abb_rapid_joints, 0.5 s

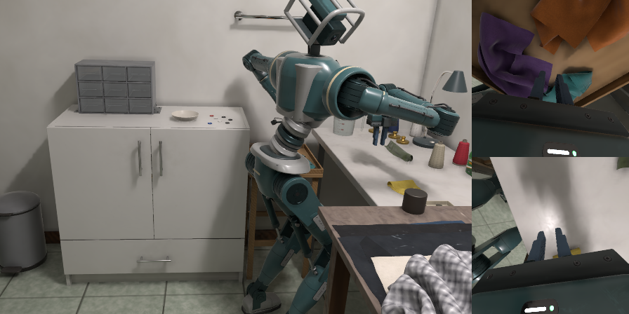R joints 74 30 -81 124 79 -98 14, 329 -71 881, 1 -1 -100, 98 -21 1, 21. L joints 62 98 -119 122 -125 42 -35, 182 428 687, 0 -1 -100, 96 28 0, 21. Torso joints 348. Base. Camera -842 -1400 1416, 36 87 -35, 93 -37 4
T_ROB_R: MoveAbsJ [74.3,30.3,-81.4,124.0,78.7,-98.3,14.3], vmax, fine, tool0;
T_ROB_R: g_MoveTo 21.0;
T_ROB_L: MoveAbsJ [61.8,97.9,-118.9,122.0,-124.8,41.6,-35.0], vmax, fine, tool0;
T_ROB_L: g_MoveTo 20.8;
Set_torso [347.9];
Set_base [0.0,0.0,0.0];

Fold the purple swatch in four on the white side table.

T_ROB_L: MoveAbsJ [60.0,93.7,-121.4,118.8,-128.8,38.0,-29.6], vmax, fine, tool0;
Set_base [-0.1,0.0,0.0];
